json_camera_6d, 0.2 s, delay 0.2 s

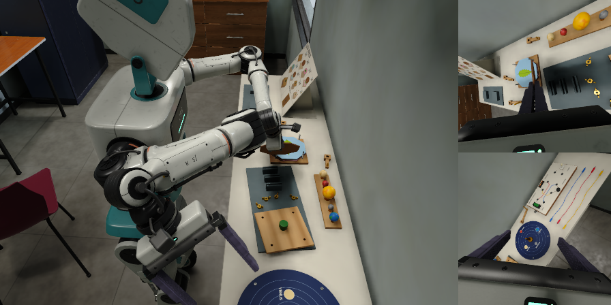R -14 246 599, 55 74 40, -81 58 4, 128. L 199 -33 1237, 32 27 91, -1 96 -28, 3. Base. Camera 986, -1 -75 -67
{"right": {"position": [-0.014, 0.246, 0.599], "rotation": [0.202, 0.343, -0.917, -0.814, 0.580, 0.038], "gripper": 0.128}, "left": {"position": [0.199, -0.033, 1.237], "rotation": [0.948, -0.078, -0.309, -0.012, 0.960, -0.278], "gripper": 0.003}, "base": [0.000, 0.000, 0.000]}

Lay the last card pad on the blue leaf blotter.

{"right": {"position": [-0.014, 0.247, 0.599], "rotation": [0.202, 0.344, -0.917, -0.814, 0.580, 0.039], "gripper": 0.128}, "left": {"position": [0.243, -0.052, 1.308], "rotation": [0.954, 0.057, -0.295, -0.005, 0.985, 0.175], "gripper": 0.000}, "base": [0.000, 0.000, 0.000]}
